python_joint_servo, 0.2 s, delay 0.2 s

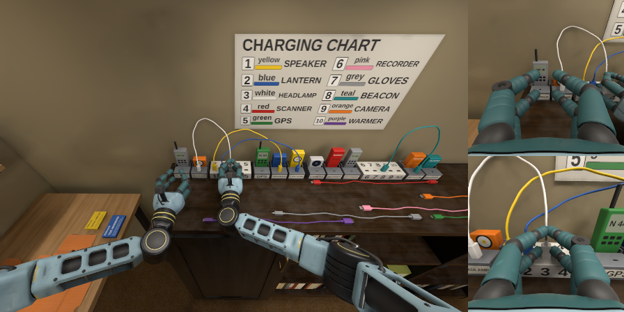R joints 39 5 -76 67 121 61 14, 626 15 69, 100 1 3, 1 -100 3, 0, tips 19 -3 131, 19 6 132, -19 13 131, -19 -13 130. L joints 34 54 -78 117 129 66 16, 533 189 112, 100 0 -1, 0 -100 0, 17, tips 19 17 131, 19 -17 131, -19 -17 131, -19 17 132. Torso joints 872. Base. Head 0 43. Camera 130 0 578, 73 0 -68, 0 -100 0
right.servo_j([0.689, 0.093, -1.328, 1.166, 2.120, 1.072, 0.252])
right.gripper.move(0.000)
right.move_thumb(0.019, -0.003, 0.131)
right.move_index(0.019, 0.006, 0.132)
right.move_middle(-0.019, 0.013, 0.131)
right.move_ring(-0.019, -0.013, 0.130)
left.servo_j([0.588, 0.945, -1.357, 2.044, 2.252, 1.159, 0.283])
left.gripper.move(0.017)
left.move_thumb(0.019, 0.017, 0.131)
left.move_index(0.019, -0.017, 0.131)
left.move_middle(-0.019, -0.017, 0.131)
left.move_ring(-0.019, 0.017, 0.132)
torso.move(0.872)
base.move(0.000, 0.000, 0.000)
head.move(0.001, 0.750)

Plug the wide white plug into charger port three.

right.servo_j([0.702, 0.108, -1.351, 1.184, 2.145, 1.086, 0.251])
right.gripper.move(0.011)
right.move_thumb(0.019, -0.014, 0.131)
right.move_index(0.019, 0.015, 0.131)
right.move_middle(-0.019, 0.014, 0.131)
right.move_ring(-0.019, -0.014, 0.131)
left.servo_j([0.594, 0.962, -1.359, 2.049, 2.251, 1.136, 0.282])
left.move_middle(-0.019, -0.018, 0.131)
left.move_ring(-0.019, 0.017, 0.131)
head.move(0.002, 0.750)
